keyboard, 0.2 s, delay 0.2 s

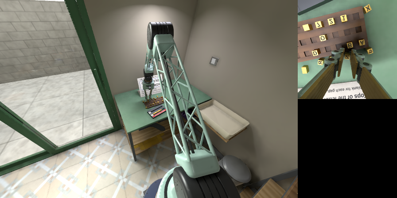R -8 764 921, 0 100 0, -100 0 -9, 19. Base. Camera 804, 0 64 77, 100 0 0

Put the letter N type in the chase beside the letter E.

> x19
